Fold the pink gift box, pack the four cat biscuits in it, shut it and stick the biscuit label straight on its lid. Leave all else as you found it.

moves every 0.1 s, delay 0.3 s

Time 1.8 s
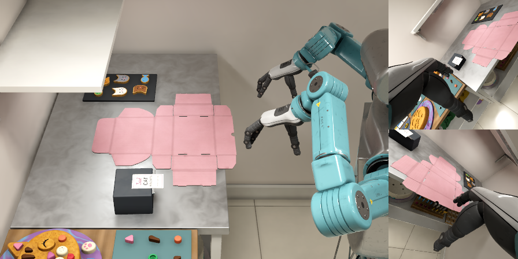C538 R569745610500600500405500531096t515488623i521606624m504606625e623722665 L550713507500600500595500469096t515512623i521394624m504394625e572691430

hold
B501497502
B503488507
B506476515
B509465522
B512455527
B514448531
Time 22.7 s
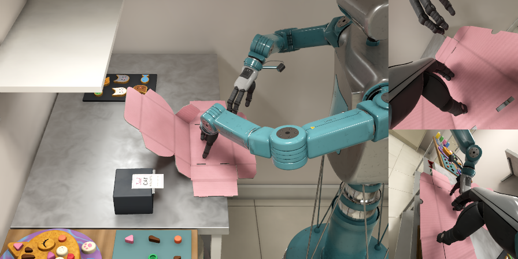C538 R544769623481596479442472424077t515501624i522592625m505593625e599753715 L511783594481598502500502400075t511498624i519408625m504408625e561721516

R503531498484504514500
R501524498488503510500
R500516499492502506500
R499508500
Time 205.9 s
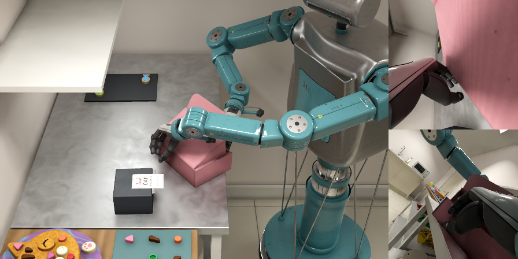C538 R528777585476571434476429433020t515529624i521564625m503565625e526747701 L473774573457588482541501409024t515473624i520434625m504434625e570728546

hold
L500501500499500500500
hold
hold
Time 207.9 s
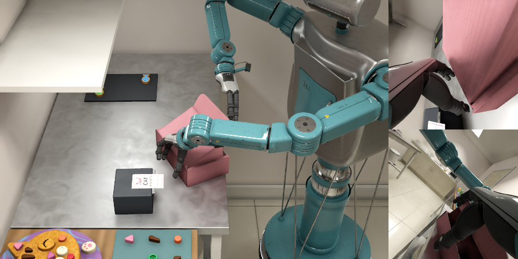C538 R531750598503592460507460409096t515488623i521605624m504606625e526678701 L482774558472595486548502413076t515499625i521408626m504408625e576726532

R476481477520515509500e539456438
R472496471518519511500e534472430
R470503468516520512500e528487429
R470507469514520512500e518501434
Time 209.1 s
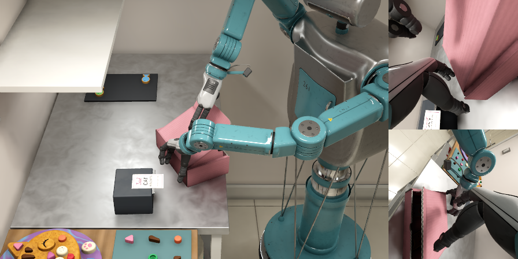C538 R506743578476593526464517408096t515488623i521605624m504606625e549657646 L485774555475596488551502414076t515499625i521408626m504408625e577726531

hold
R505486507499502499500t500502501i500498501m500498500e500493513
R511473514497505499500t500507502i500492501m500493500e501487527
R521477521493512497500t500512501i500488501m500488500e507482532
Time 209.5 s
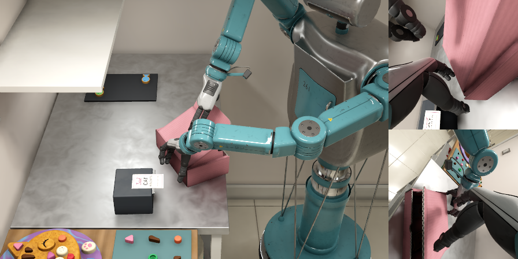C538 R506743578476594526465516408096t515488623i521605624m504606625e549657646 L485774554475596488551502414076t515499625i521408626m504408625e576725531

R530490525490518495500t500512501i500489500m500488500e515480529
R535496526488521494500t500503501i500501500m500501500e520480527
R536498526488521493500t501511502i500496501m500499500e521483527
R535500526488521494500t500497500i500497500m500496500e521485525
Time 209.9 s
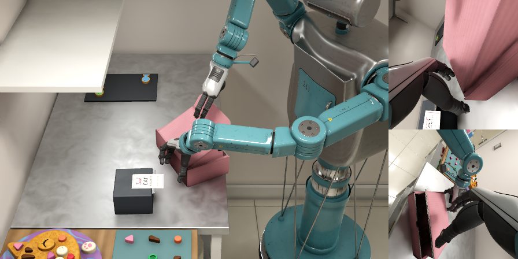C538 R515735586484597520451510414081t515497624i521593626m504595625e552650658 L485774554475596488551502414076t515499625i521408626m504408625e576725531

R533505525488522495500t500501498i500498499m500495500e512491523
R528518519489522497500t500499498i500500499m500496500e504497506
R519533512491522500500t500505500i500496500m500497500e493505484
R510544503494519504500t500498499i500499500m500499500e475518466
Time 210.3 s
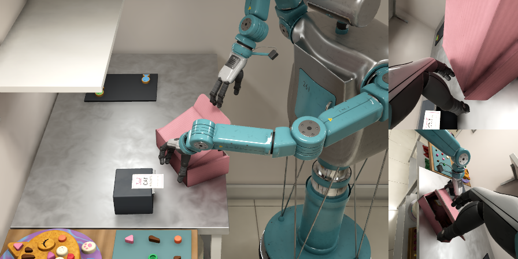C538 R530735597496600506427501432075t515501626i521590626m504592625e561643668 L485774554475596488551502414076t515499625i521408626m504408625e576725531

R502548497495516507500t500501500i500498500m500499500e460533458
R492548494493511512500t500511500i500493500m500496500e453546455
R485545493491506517500t500501500i500501500m500501500e453556456
R479537492490500519500m500501500e460559465
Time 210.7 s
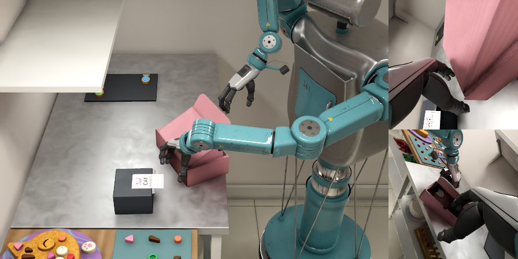C538 R536752599491600497411490455072t515502625i521589625m504590625e551650657 L485774554475596488551502414076t515499625i521408626m504408625e576726531

R476530493491497518500e467555478
R478519495493496514500e474543493
R483511497497495507500i500501500e480527507
R488508498504497494500e480512526
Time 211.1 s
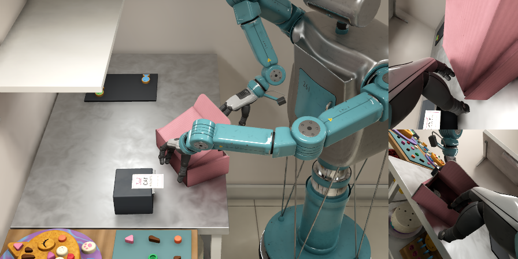C538 R527769596467593484416463461070t515504625i521589626m504590625e534674642 L485774554475596488551502414076t515499625i521408626m504408625e577726531

R492509499509500482500e480506538
R495510499511500477500e482507539
R497511498511499477500e484513533
R498512498510499480500e488514522
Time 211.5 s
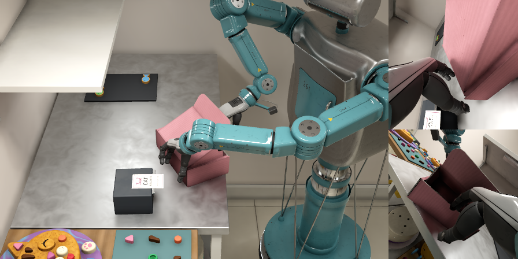C538 R521773595473595487415470456071t515504625i521590626m504590625e525682651 L485774554475596488551502414076t515499625i521408626m504408625e577725531

R499513499508500484500e493512510
R499512499505500489500e496507504
R499510499502500494500
R499507500501500498500
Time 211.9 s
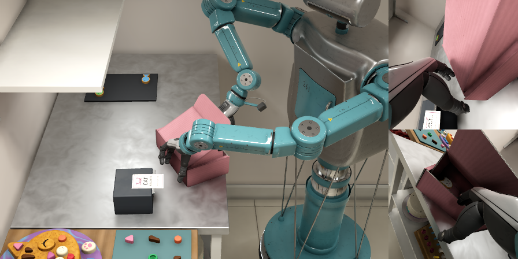C538 R522779594502600502411503454071t515504625i521590626m504590625e520687660 L485774554475596488551502414076t515499625i521408626m504408625e576726531

R500505500e497508501
R501502497e496512503
R502501495e497509500
R502501493m500501500e500506494
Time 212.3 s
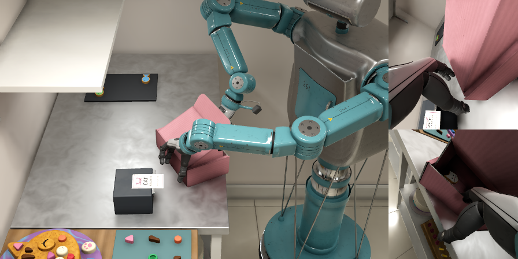C538 R522782594508600504412509454071t515504625i521590626m504590625e519690660 L485774554475596488551502414076t515499625i521408626m504408625e576726531

R500500491
R499500489
R499500491
R500499496
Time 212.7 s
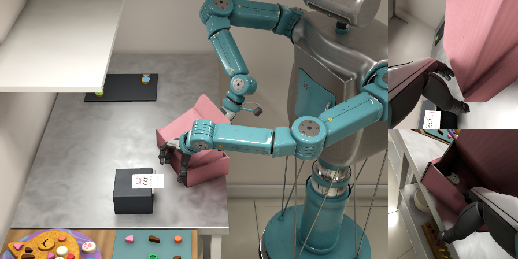C538 R522782591507600504412508454071t515504625i521590626m504590625e518693659 L485774554475596488551502414076t515499625i521408626m504408625e576725531

R501496502499500501500
R502490506497500506500
R503484508494500512500
R503482507491500519500
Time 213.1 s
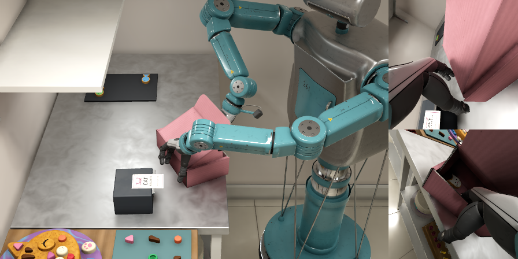C538 R522781589507600503412508454072t515504625i521590626m504591625e519693658 L485774554475596488551502414076t515499625i521408626m504408625e576725531

R503483506488500525500
R504486503487500526500e501513484
R507488502488500523500e498526485
R516489504495503510500e495523494
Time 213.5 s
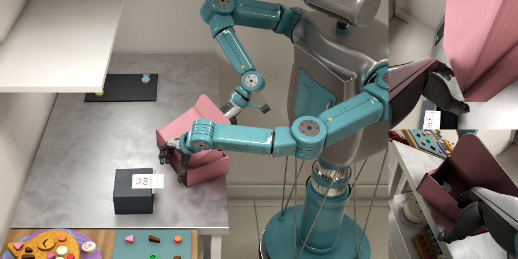C538 R522774592481598490413479455072t515504625i521590626m504591625e519691658 L485774554475596488551502414076t515499625i521408626m504408625e576725531

R525486507502506495500
R529476510508506483500e503481507
R528469510510505478500e504468515 Le500500500
R519477506507502485500
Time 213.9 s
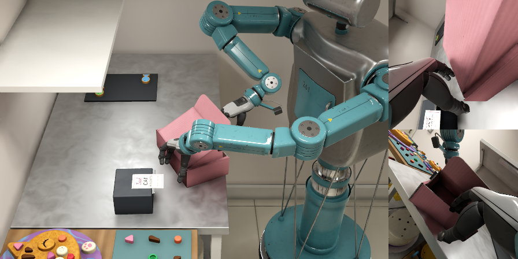C538 R528768594466593483416462461072t515504625i521590626m504591625e518698654 L485774554475596488551502414076t515499625i521408626m504408625e576725531

R507491502503501494500
hold
hold
R505482500502499494500t500496500i500504500m500503500
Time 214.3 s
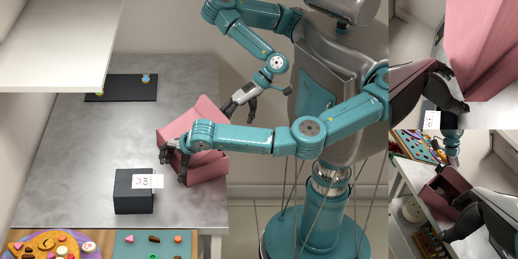C538 R537760597485599494409484462072t515504625i521590626m504591625e520689658 L485774554475596488551502414076t515499625i521408626m504408625e576725531

R509463500505497489500t500490500i500509500m500509500
R505452502505490490500t500486499i500513499m500514500
R497451503504482493500t500489498i500511499m500512500
R485458498505477498500e502489536
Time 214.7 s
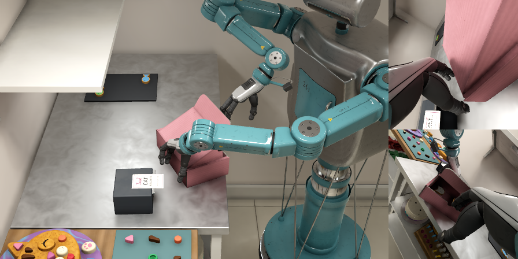C538 R539752597493600497409493460080t515499625i521595626m504594626e520685663 L485774554475596488551502414076t515499625i521408626m504408625e576725531

R475470490507475501500e501496522
R466486480510475504500e499503501
R461500473513476506500t500499500e497507485
R459506471514477507500e498507476
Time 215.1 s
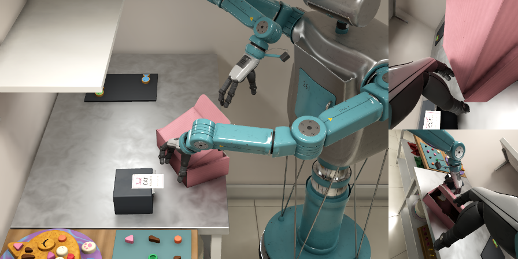C538 R532734595497600506428502431096t515488623i521604625m504606626e521680676 L485774555475596488551502414076t515499625i521408626m504408625e576725531

R459507471513477507500
R463512473512480506500
R470518476509484506500
R482521483505490504500
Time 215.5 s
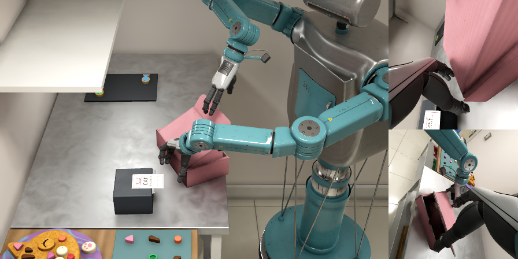C538 R514735583483596522454512412096t515488623i521604625m504606626e520684668 L485774554475596488551502414076t515499625i521408626m504408625e576725531

R493520491502496502500
R499512497
hold
hold
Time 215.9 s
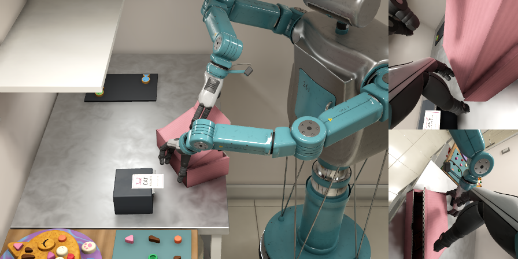C538 R507743577477594526464517408096t515488623i521604625m504606626e519689659 L485774554475596488551502414076t515499625i521408626m504408625e576725531

hold
R502510501516502508500
R505519503529503514500e521491448
R510520503520502510500e515494467
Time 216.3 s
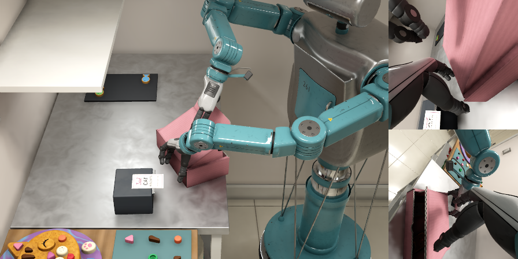C538 R507744577476594526464517408096t515488623i521604625m504606626e519690659 L485774554475596488551502414076t515499625i521408626m504408625e576725531

R513519505503501502500e501502496
R513520508494500497500
R511522506493499496500t501500500
R509521503492499496500
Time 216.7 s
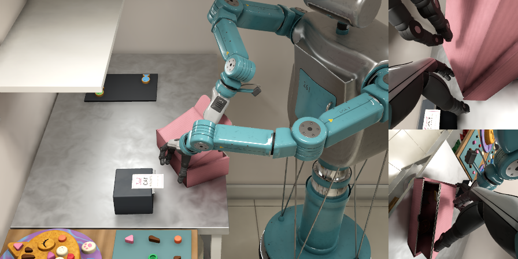C538 R510751579466581549459534415096t514488623i521604625m504606626e524688647 L485774554475596488551502414076t515499625i521408626m504408625e577725531

R508519503491499496500
R507515504490499495500i501503499 L497500505
R507512504490498494500 L495500510
R507508504488498494500 L493500513
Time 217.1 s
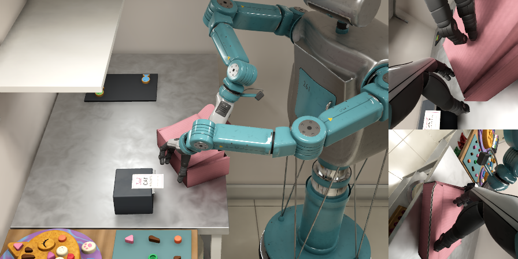C538 R515760581470588538461525411096t515488623i520604625m504606626e520693653 L485774554475596488551502414076t515499625i521408626m504408625e576725531

R507506504487498494500i502501500 L493500514
R505506504486498493500i502501500 L493499514
R504507504486498492500 L493499513
R502506503487499493500e496512524 L494500510
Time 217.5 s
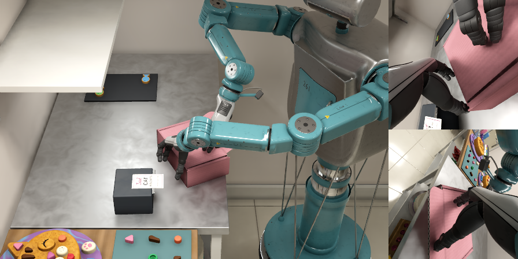C538 R518764582478595521465512407096t515488623i521606624m504606626e516698663 L482774559475596488550502414076t515499625i521408626m504408625e574725536

R501506503490499495500i499500500e498510518 L496500507
R501504501495499497500i499500500 L498500504
Rt502501500 L499500503
R500502500500500500500
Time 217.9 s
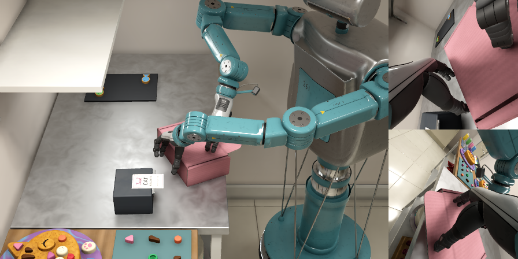C538 R519766583487599503468498405096t514487623i522606624m504607625e514703674 L480774564475596488550502414076t515499625i521408626m504408625e571724541

hold
R500502500m501499500
Rt503501501
Rt503502501
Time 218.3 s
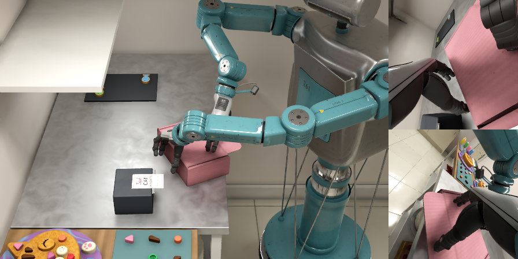C538 R519766583487599501468497405096t514487622i521606624m504607625e514704675 L479774564475596488551502414076t515499625i521408626m504408625e571724542

Rt503502500
hold
R501503500497500500500 L502500500
R502504501492499499500t502500501i500499500 L506500501
R500506502485498498500t500503501i500496501m500498500 L507500502
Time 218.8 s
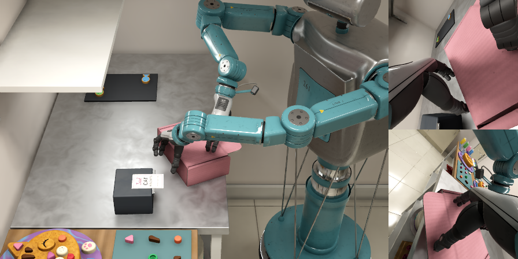C538 R519766583487599501468497405096t515488622i521606624m504607625e514704675 L479774564475596488551502414076t515499625i521408626m504408625e571724542

R497508502481497496500t500508502i500494502m500497500 L506500502
R493508502481497496500t499513504i500493502m500496501
R491507501483497497500t500500501i500503499m500501500
R491504499487497501500t500498499
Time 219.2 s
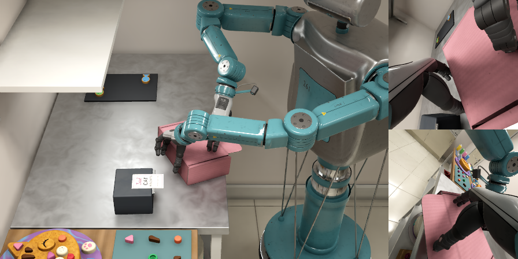C538 R520768583490598485470483406096t515487622i521603625m504606625e514712684 L482774565475596488551502414076t515499625i521408626m504408625e573725537

R491502498491499504500t500497499 Lt501498500m500501500
R491499497495500506500 Lt501494500i500502500m500502500
R493496498498500507500t497502501 Lt501492500i500504500m500503500
R500494504490498500500t495504501 Lm500501500
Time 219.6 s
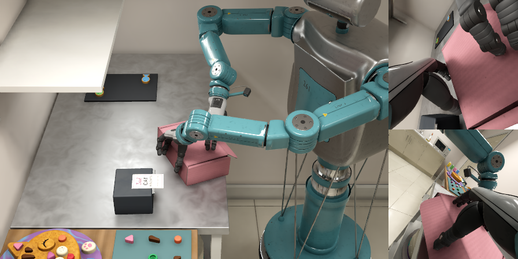C538 R518769582494593464473464411096t517487623i521604625m504605625e516721693 L482774565475596488550502414076t515499625i521408626m504408625e573725537

R509492512481494490500t494506501 Lt501499500i500502500
R516488515490496488500t494507502 Lt500502500i500499500m500499500
R520483509507500491500e496471501 Lt500503500
R518480502517502494500t498502501e490452484 Lt500503500i500498500m500499500
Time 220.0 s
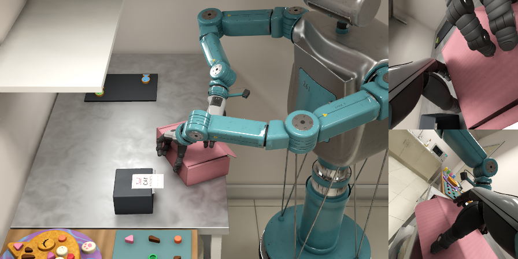C538 R518766583494588454475454415096t517484622i521605624m504606625e518726700 L482774565475596488551502414066t515492624i521411626m504410625e573725537

R511479500519502496500t501499500e492448478 L500500499t500503500m500499500
R501480498516502497500t502498499e496455480 Lt500503500i500498500
R494482496511501497500t503498499e500465482 Lt500503500m500499500
R495488496e501480489 Lm500499500
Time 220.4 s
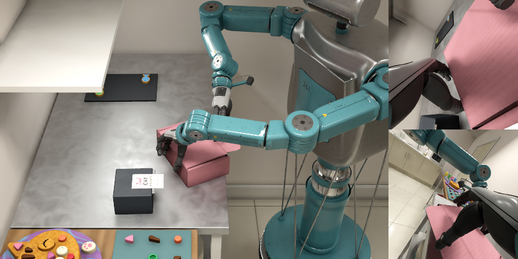C538 R526759587505593463470466411096t512490624i521605624m504606625e516710696 L482774565475596488551502414071t515495625i521410626m504409625e573726537

R498495498502500499500e500493497
Rt500499500
Lt501501500
hold
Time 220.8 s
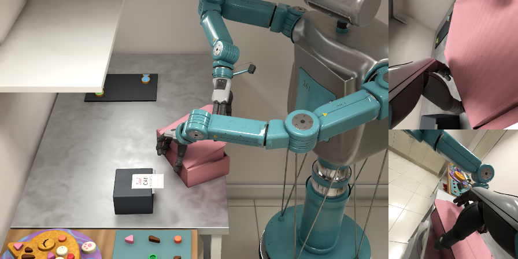C538 R525753586508597476468480407096t515488623i521605624m504606625e516700691 L482774565475596488551502414075t515498625i521408626m504408625e573725537

hold
R499505499505500503500 L500501501
R497508497510501505500 L501500502
R495506495509501504500 L501500502
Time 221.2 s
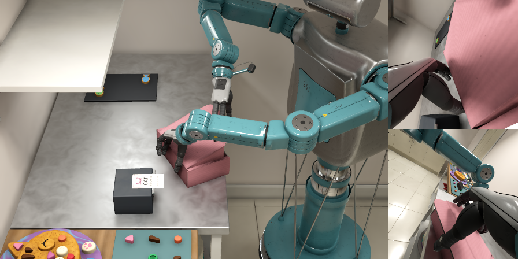C538 R525753586508597476468480407096t515488623i521605624m504606625e516700691 L482774565475596488551502414075t515499625i521408626m504408625e573725537

R493502496
R492495499494499498500
R491489500486499496500
R491493501483499496500
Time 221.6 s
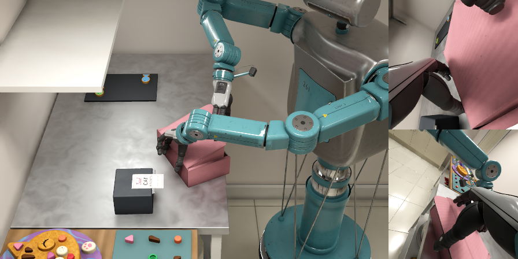C538 R523755585503599487468488406096t515488623i521605624m504606625e515697685 L482774566475596488551502414076t515499625i521408626m504408625e573725537

R492500501483499497500t498503501 Li501499499
R492505501484499499500t496505501
R491507501485498501500t494507502 Lt501500500
R490508500486498502500t492510503 Li502499500
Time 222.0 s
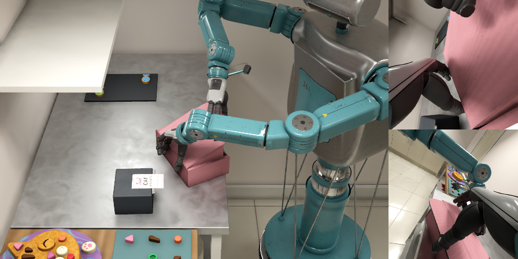C538 R520752584509595469468473409096t519483622i521605624m504606625e516705694 L482774566475596488551502414076t515499624i520408626m504408625e573725537

R489508498488498503500t490510503
R488507497491499505500t490511503 Li503498500
R488506496494499506500t490510502
R488506494498500507500t492508501 Lt502500500i503498500
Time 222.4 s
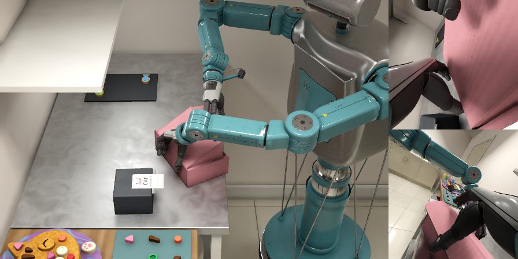C538 R517755584509586449470453417096t519484622i521605624m504606625e517716700 L482774565476596488551502414075t514499624i520409625m504408625e573725537

R487505492502500507500 Li503499500
R488505491505501507500
R489504492506502507500t497502500
R493503495
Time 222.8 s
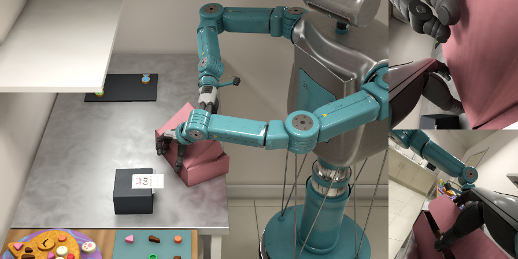C538 R512757582502584446473448419096t513491624i521605624m504606625e517720698 L482774566476596488551502414075t515498625i521407625m504408625e573725537

R496501498501501502500t498502500 Lt499500500
R499500500500500501500t499502500 Li501500500
Rt500502500
Rt500501500
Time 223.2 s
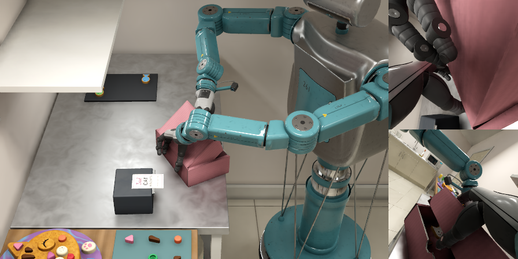C538 R508759579495587451475452416096t512491623i521605624m504606625e516719695 L482774566475596488551502414076t516498625i522407625m504408625e573725537

Rt500501500
Rt500501500 Li500500501
Rt500501500
Rt500501500
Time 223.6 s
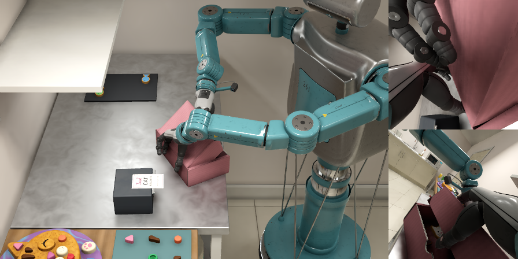C538 R508759579495587451475451416096t514492623i521605624m504606625e516719695 L482774566475596488551502414076t515498625i522407625m504408625e573725537

Li500501500
hold
Li500501500
Rt498502500 Li500501500
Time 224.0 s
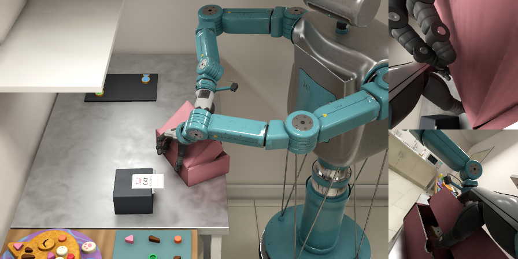C538 R508759579494587451475451416096t516492623i521605624m504606625e516719695 L482774566475596488551502414076t515498624i521407626m504408625e573725537

hold
Li501501499
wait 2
Li501500500
R500500500502500501500
R502503500509502503500e497485491
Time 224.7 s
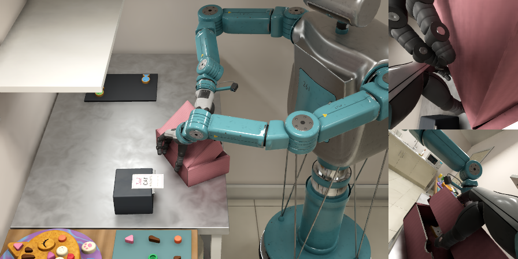C538 R508759579494587451475451416096t516492623i521605624m504606625e516719695 L482774566475596488551502414075t515498624i521408625m504408625e573725537

R503505500515504505500
R502505497517504507500
R501506496517504508500 Li501500501
R501506496515504507500t497502501
